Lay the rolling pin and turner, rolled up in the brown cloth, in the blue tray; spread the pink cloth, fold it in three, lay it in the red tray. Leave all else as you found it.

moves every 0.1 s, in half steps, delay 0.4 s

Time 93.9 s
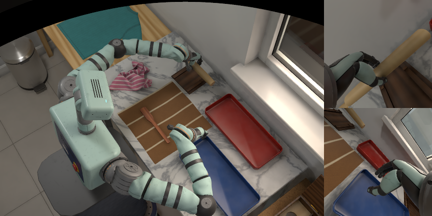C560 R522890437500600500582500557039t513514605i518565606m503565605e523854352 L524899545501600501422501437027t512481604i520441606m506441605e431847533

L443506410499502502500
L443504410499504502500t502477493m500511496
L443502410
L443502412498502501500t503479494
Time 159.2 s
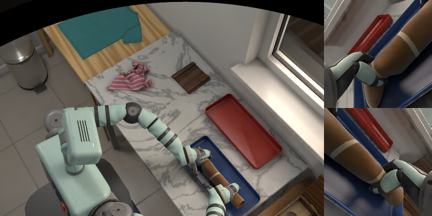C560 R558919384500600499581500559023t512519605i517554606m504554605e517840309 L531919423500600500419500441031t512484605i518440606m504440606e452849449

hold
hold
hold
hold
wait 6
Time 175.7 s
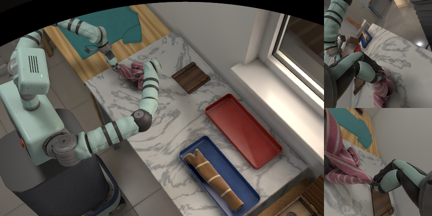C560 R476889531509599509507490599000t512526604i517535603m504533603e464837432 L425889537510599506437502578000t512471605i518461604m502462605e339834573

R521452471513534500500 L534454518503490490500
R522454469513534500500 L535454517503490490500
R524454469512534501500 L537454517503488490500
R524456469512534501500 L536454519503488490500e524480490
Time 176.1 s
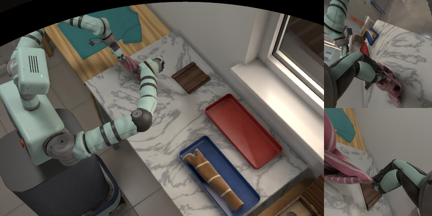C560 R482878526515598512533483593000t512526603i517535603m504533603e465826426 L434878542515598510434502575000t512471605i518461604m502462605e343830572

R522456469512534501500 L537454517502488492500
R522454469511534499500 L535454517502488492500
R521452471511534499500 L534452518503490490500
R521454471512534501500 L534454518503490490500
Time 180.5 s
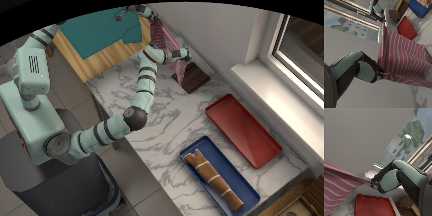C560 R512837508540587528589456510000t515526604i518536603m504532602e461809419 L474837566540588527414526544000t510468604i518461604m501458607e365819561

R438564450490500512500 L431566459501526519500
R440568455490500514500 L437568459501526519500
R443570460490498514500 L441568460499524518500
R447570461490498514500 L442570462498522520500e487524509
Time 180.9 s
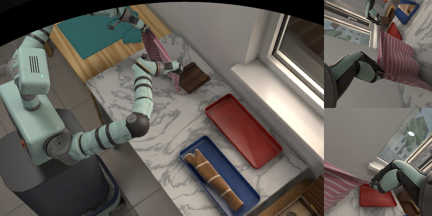C560 R502852501536590525591461512000t515526604i517536603m504532602e463810412 L463852560536590525418518554000t509467604i518461604m501457608e356822567

R449570462490500514500 L446570463496522520500e488522507
R448570464490500514500 L448568466495522517500e492526506
R451570467490500514500 L449570468495522515500e492528506
R453570467490500514500 L451570469495520515500e496534505
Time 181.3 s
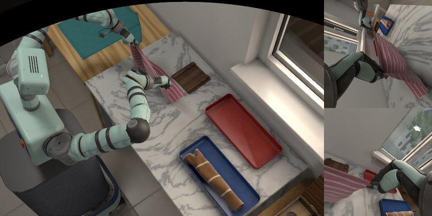C560 R489867491528594519594469514000t515526604i517536603m504532602e464812408 L449867551529594520427508568000t509467604i518462604m501458607e349827570

R455568468490498514500 L455568470494518515500e499536504
R457566469490498514500 L455566470494520515500
R458562471492500514500 L457562470494518515500
R458560471492500514500 L458560473494518515500
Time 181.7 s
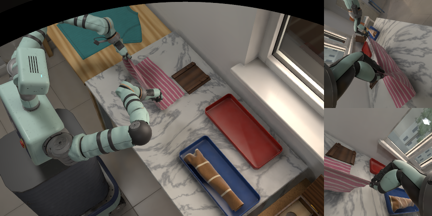C560 R478882484520597513596478516000t515526604i517536603m504532602e466816408 L438882543520597513438502579000t509467604i517462604m501458607e346832572

R460558472490500512500 L460556474494518513500
R462554474493498510500 L462552474495516511500
R462548474493498510500 L460548474495514511500
R460544472493500508500 L458542471496514507500
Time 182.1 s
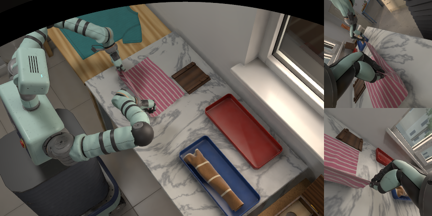C560 R469897477511599507598488517000t515526604i517536603m504532602e467821409 L429897537511599507449500586000t509467604i517462604m501458607e345839572

R458536471 L458536471497512503500
R460530472 L458530473499512504500
R464528473499500502500e501518511 L462528474499510502500e494510500
R467526478e501522511 L467526478500508500500
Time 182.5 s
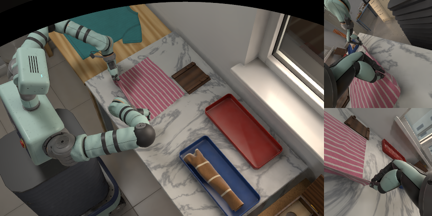C560 R461908472503600501598497517000t515526604i517536603m504532602e468828411 L421909532503600502460500592000t509467604i517462604m501458607e345845572

R478524483e502538501 L475524484
R486522490e506546485 L483522489499502502500
R493512494e503532488 L492512493
hold
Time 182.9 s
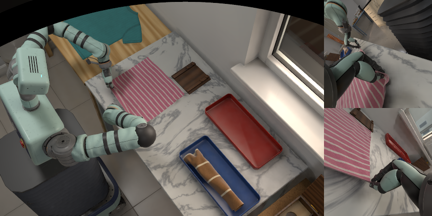C560 R453916466501600500599499517000t515526604i517536603m504532602e468832414 L413916526501600500468500595000t509467604i517463604m501458607e343849573

hold
hold
hold
hold
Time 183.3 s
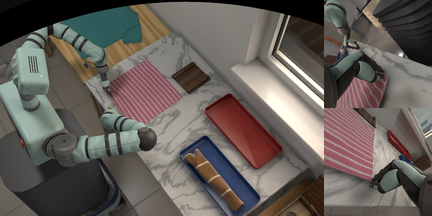C560 R449921464501600499599499517000t515526604i517536603m504532602e469840413 L410920523501600500470500595000t509467604i517463604m501459607e342851573

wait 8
Ri499492496 Lt505486495
Rt499506498i500501500m499508502 Lt504494498i500501500m502501498
Rt499494500i501518503m499522504 Lt504510501i501483503m501486500
Rt499486501i501528502m499528503 Lt503520501i500473502m500477499
Rt499484501i500527501m500524501 Lt503523500i500473499m501476499
Rt499489501i500518500m501513500 Lt501515500i500480497m502480499
Ri500509499m501509499 Li500487497m503486498
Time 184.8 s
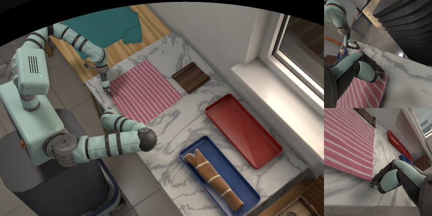C560 R449921464500600499599500517000t514526603i517538604m503537603e469840413 L410920524501600500470500595000t510467604i518460605m502457607e342851573

Ri500503500 Lt500501500i500497500m502491499
Rm500503500
Ri500499500 Li500503501
R498492499 L499492498m500500501
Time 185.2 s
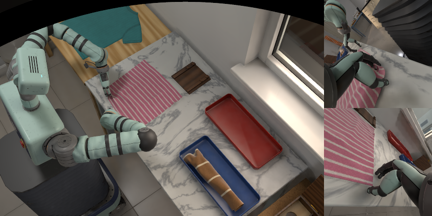C560 R449921464501600499599500517041t513512605i518567606m503563606e469840413 L410921524501600500470500595044t513489604i518433605m503432605e342851573

R498466499 L499466498i500501500m500502501
R500438500500498500500 L500438500500498500500m499505501
R504432501500492500500 L503432503500486500500m499506501
R509442505500484500500 L506442508500476500500
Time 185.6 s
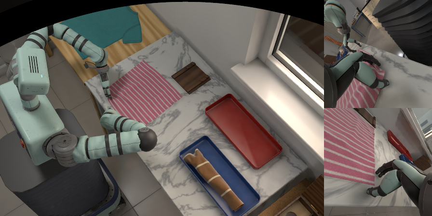C560 R449921464501600499599500517045t512510605i518568605m503568605e469840413 L410921524500600500470500595047t513489604i518432605m505426604e342851573

R514464508500480500500 L511462512500470500500
R517482511500480500500 L513480512500464500500
R517488511500480500500 L515488513500464500500
R516488509500478500500 L513488512500464500500e494480500
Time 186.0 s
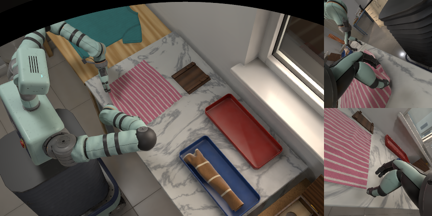C560 R450909464501600499598500522045t512510605i518567605m503567605e469832410 L410909524501600500463500593045t513489604i518433605m504431605e340845574

R516486509502478501500 L511488512500464500500e494476500
R516486509502478499500 L511486512501464498500
R516488509501478498500 L513486512501464498500
R516488511500478500500 L513488512500464500500
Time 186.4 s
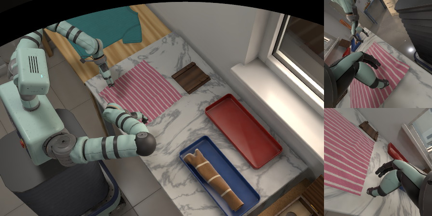C560 R454905467500600499593500537045t512510605i518567605m503567605e469829403 L413905528500600501440500580044t513489604i518432605m504432605e337840574

R516488511502478501500 L513488512500464500500
R516488511502480501500 L513488512500464500500
R516488511500480500500 L513488512500464500500
R516486509500478500500 L511488514500464500500
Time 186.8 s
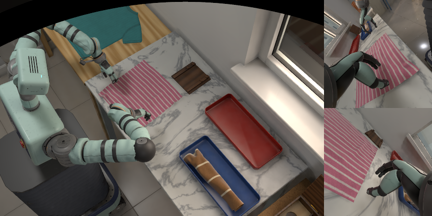C560 R458903469501600499585499552045t512510605i518567605m503567605e469829397 L416903531501600501421500561044t513489604i518432605m504432605e336835574

R516488511502478501500 L511488512500466500500
R516488511500478500500 L511488512502464501500
R516488509500480500500 L513486512502464499500
R516486509502480501500 L513486512501464498500
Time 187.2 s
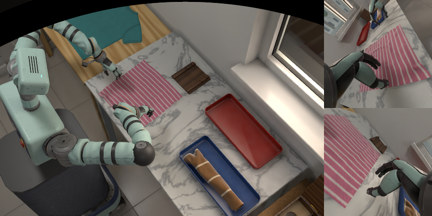C560 R462901472501600500576500565045t512510605i518567605m503567605e468828392 L420901534500600500407500537044t513489604i518432605m504432605e336833574

R516486511502478501500 L513488512500464500500
R516488511500478500500e498490499 L513488512500464500500
R512490508500482500500e498490499 L509490511500468500500
R508492507500486500500e500496500 L508490509500476500500
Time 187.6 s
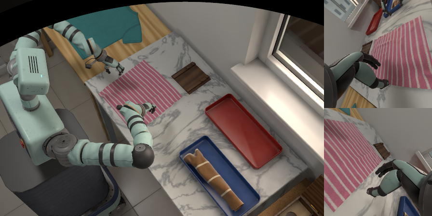C560 R465899475500600500564500577045t512510605i518567605m503567605e467827389 L423898537500600501401500511044t513489604i518432605m504432605e337832573

R503494503500492500500e501500504 L503494503500486500500
Re501502502 L500498500e506498500
R500494500
hold
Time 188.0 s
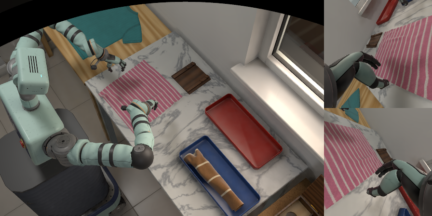C560 R469896477500600500552500585045t512510605i518567605m503567605e467825388 L425896540500600500401500486044t513489604i518432605m504432605e340832573

hold
hold
R498498501
L496496499
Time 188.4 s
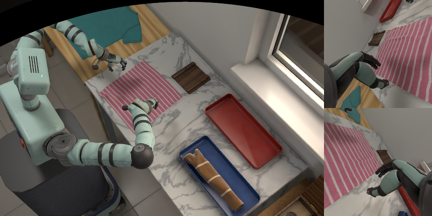C560 R470896477500600500550500587045t512510605i518567605m503567605e467825388 L426896540499600500402500482044t513489604i518432605m504432605e341831573

R498498501
hold
L498498499
hold
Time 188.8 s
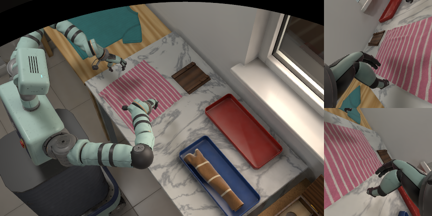C560 R469897477500600500550500587045t512510605i518567605m503567605e467825388 L426896540499600500402500482044t513489604i518432605m504432605e341831573

R504502507501504498500t500498500i500503500m500503500 L505504504501494498500t500503500i500497500m500497500
R515512525502510499500 L515512513501484498500
R525522541502516501500t500498500 L527522522501476498500
R531528549501522498500 L534530527501470498500
R534530554501524498500 L535532529501466498500
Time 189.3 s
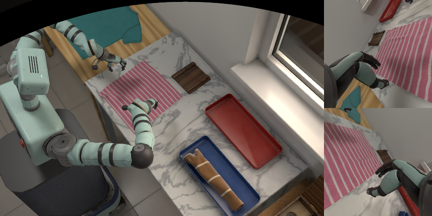C560 R469897478500600500550500587045t512510605i518567605m503567605e467825389 L426896540499600501402500482044t513489604i518432605m504432605e341831573

R534530554502524499500 L535532529502464499500
R534532554503524497500 L535532529503464497500
R534534554503524497500 L536534527501466496500
R527542543503520497500e495536561 L529544523501472496500
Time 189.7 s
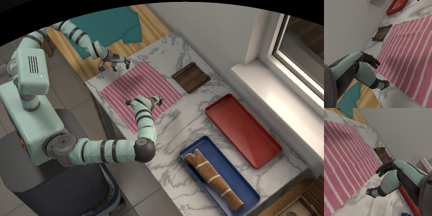C560 R475901486501600500560499580049t512509605i518570605m503570605e469829398 L431901545500600501406501466049t513491604i518430605m504430605e347835572

R515556525502512499500 L515556513502484499500
R505554510 L505554504502492499500
R500538500 L501538498e513524491
R497520497 L497518497
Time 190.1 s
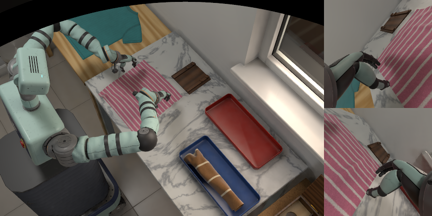C560 R483909498501600501573498568049t512508605i518570605m503570605e469837412 L440909551501600501418502442049t513491604i518430605m504430605e356841569

L497504497
hold
Lt500502500
Rt500498500
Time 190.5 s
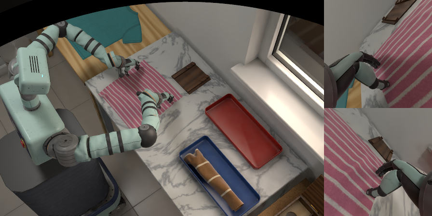C560 R485920502502600502576498564049t512508605i518570605m503570605e468844418 L442921553502600502424503436049t513491604i518430605m504430605e360849567

Rt500505500i500495500m500495500 Lt500495501i500505500m500505500
hold
Ri500495500m500495500 Li500505500m500505500
Rt500505500i500495500m500495500 Li500505500m500505500
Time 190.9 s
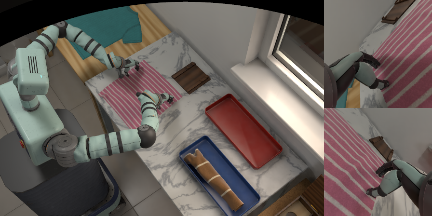C560 R485921502502600502576497564049t512509605i518570605m503570605e468845418 L442921553502600502423503436048t512490604i518430605m504430605e360849567

Ri500495500m500495500 Li500505500m500506500
Rt501504500i500495500m500495500 Lt501500500i500505500m500505500
Rt501505500i500495500m500494500 Li500505500m500506500
Ri500495500m500494500 Li500505500m500506500
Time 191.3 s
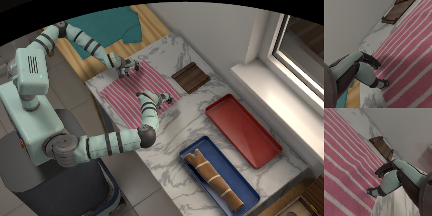C560 R484921501502600502576498564042t512511605i518566605m503566605e468845418 L442921553502600502423503436042t512489605i518434605m504434606e360849567

Rt501505500i500495500m500494500 Li500505500m500506500
Rt500505500i500495500m500494500 Lt501500500i500505500m500506500
Rt500506500i500495500m500494500 Li500505500m500506500
Rt500506500i500495500m500494500 Li500505500m500506500
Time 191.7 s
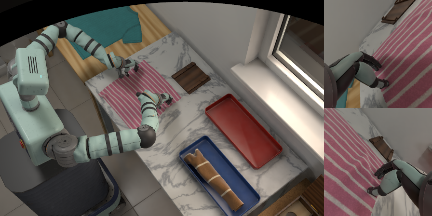C560 R485921501502600502576498564034t512513605i518559605m503560606e468845418 L442921553502600502423502436037t512489605i518440605m504441606e360848567

Rt500506500i500494500m500494500 Li500505500m500506500
Rt501506500i500494500m500494500 Li500505500m500506500
Rt501507500i500494500m500494500 Li500505500m500506500
Rt501507500i500494500m500494500 Li500505500m500506500
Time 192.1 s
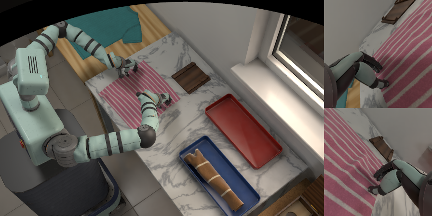C560 R485921502502600502576498564024t512516605i518553605m503552606e468845418 L442921553502600502423503436030t512490605i518446605m504448606e360849567

Rt500507499i500494499m500494499 Li500506500m500506500
Rt500507499i500493498m500495499 Li500506500m500505500
Rt500506500 Li500506499
Rt500505500m500498500 Lt501491499i499503499m500501499
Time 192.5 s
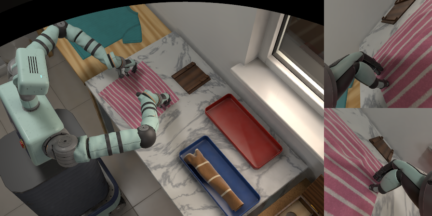C560 R485921502502600502576497564012t512522605i518547606m503545606e468845418 L442921553502600502423503436024t512490605i518452606m504455606e360849567

Rt500504499i499498499 Lt501483498i499506497m500503498
Rt501512496i499492497m501495498 Lt502477496i498510496m500505497
Rt502518493i498488495m501493496 Lt502479495i499509495m500505497
Rt502519493i498487494 Lt502484496i499507496
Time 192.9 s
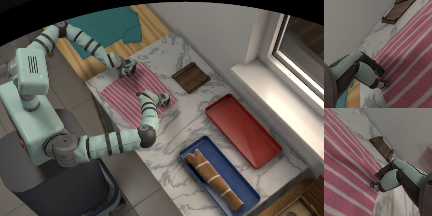C560 R485921502502600502576497564000t513528605i518541605m503539605e468845418 L442921553502600502423503436017t512490605i518459605m504462605e360849567

Rt502519493 Lt501484496
hold
Lm501503499
hold
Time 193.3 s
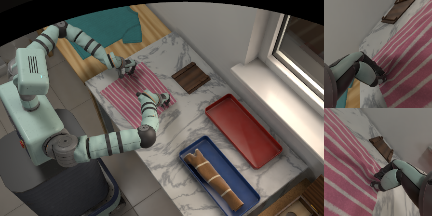C560 R485921502502600502576497564000t513529604i519540605m504538605e468845418 L442921553502600502423503436000t513477603i517465603m503465604e360849567

hold
hold
R497482497501500498500 L494482498501500498500m500503498
R493462494501500496500 L491462495
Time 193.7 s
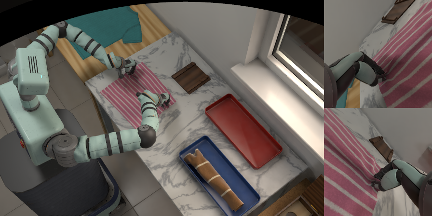C560 R485921502502600502576497564000t512530604i518540605m504538605e468845418 L442921553502600502423503436000t513476604i517464603m503465604e360849567

R492450491503500497500 L492452491503500497500
R490454491 L490454491
R493470494 L493470494
hold
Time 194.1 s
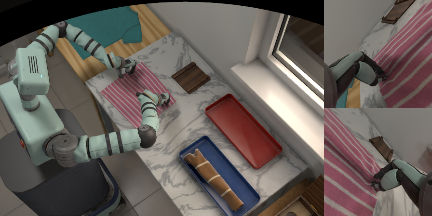C560 R485920501503600502576497564000t512530604i518540605m504539605e468844418 L442920553502600502424503436000t513475603i517464603m504465604e360848567

R498498499500500500500
hold
hold
hold
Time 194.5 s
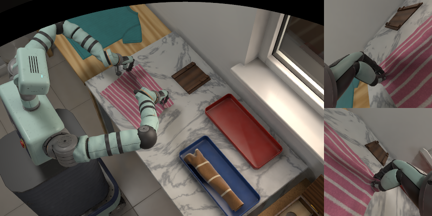C560 R483911500504600504576494564000t512530604i518540605m504539605e469839415 L440912552504600504424506436000t513475603i517464603m503465604e358844568

R485478487504500495500 L483478487504500495500
R472460475507500490500 L472458475507500490500
R465452469510500488500e501476467 L467450469510500488500
R462452468510500488500e501476469 L463454468512500489500
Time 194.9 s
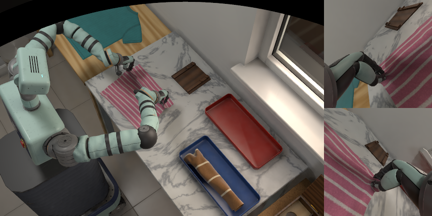C560 R483912500504600504576495564000t512530604i518540605m504539605e469839415 L441912552504600504424505436000t513475603i517464603m503465604e358844568

R460460465509500490500e500484471 L460462465509500490500
R457470462509500490500 L459470463509500490500
R455476462507500490500 L457474460509500490500e495492503
R452482459507500490500 L454482459509500490500e502496499
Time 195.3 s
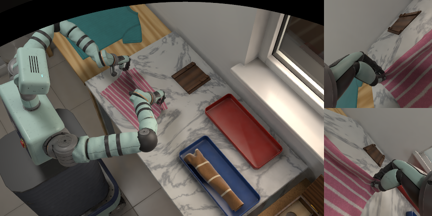C560 R479905496510599508576487564000t512530604i518540605m504539605e469835409 L436905548510599508424513436000t513475603i517464603m503465604e354840570

R450494458509500490500 L450494456509500490500
R450506458509500490500 L450506456509500490500
R454516459507502490500 L454518459509500490500
R455524462508500488500e501540496 L457526460509500490500e515562492
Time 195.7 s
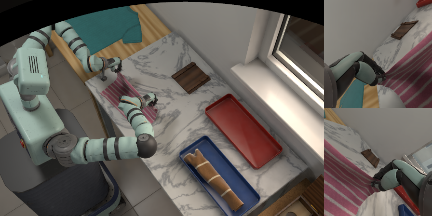C560 R470898489518597516574476563000t512530604i518540605m504539605e469833402 L427898540518597516426524438000t513475603i517464603m503465604e352838570

R458532465508500488500e500548500 L461532463509500490500e503590490
R463538470507500490500e498558499 L465538469509500490500e487610486
R466544473509500490500e496564499 L468544474509500490500e478608481
R472544475509500492500 L471546477507498490500e475594478
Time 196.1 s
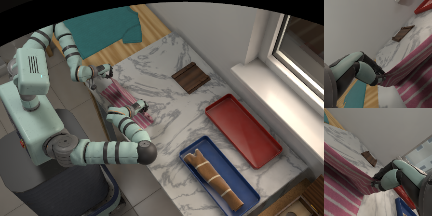C560 R460898480526594522572466560000t512530604i518540605m504539605e470838397 L417899532526594522428534440000t513475603i517464603m503465604e354843570

R477542481506500493500 L477544481507500492500e475576478
R481540486504500493500 L482540484506500495500e477556481
R486538490504500495500 L487536488506500495500e480544484
R490532491503500497500e490538493 L490532491e483534487
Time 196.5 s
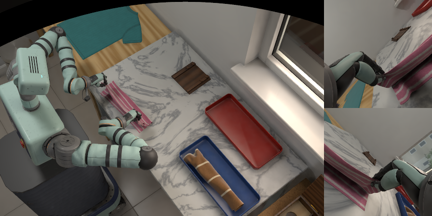C560 R452907473534590528569456558000t512530604i518540605m504538605e469850397 L410907525533590528431544443000t513475604i517464603m503465604e352865567

R495518496e492528491 L493520494e490520493
R498504499e497508497 L497506497501500498500
Re499500502
R498498499 L499500502
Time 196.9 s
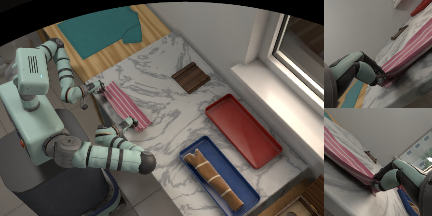C560 R448916470538587532567451556000t512530604i518540605m504538605e467861397 L407916522537587532433549444000t513475604i517464603m503465604e346879563

hold
hold
hold
hold
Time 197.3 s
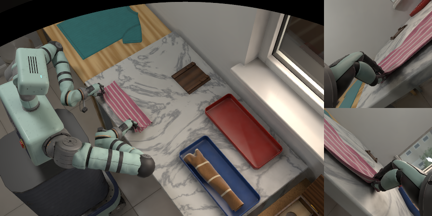C560 R448919469538586533566450556000t512530604i518540605m504538605e466864395 L406919521539586533434551445000t513475604i517464603m503465604e345882561

Le479518494
Le454540486
Le444548479
Le443548473
Rt502516494i498491496m500495497 Lt502487496i499507497m501501499e454540474
